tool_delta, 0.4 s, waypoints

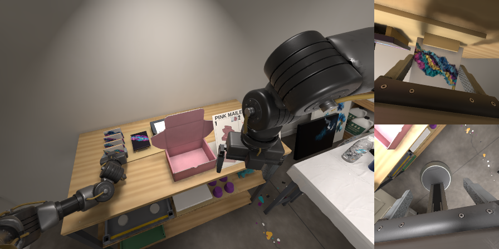R 146 372 221, 0 100 0, 99 0 -15, 110. L -388 687 516, -35 44 83, -92 0 -39, 95. Base. Camera 754, 0 68 73, 100 0 0

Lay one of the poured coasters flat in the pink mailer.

R499500500 L464456426521506547490 B500500500
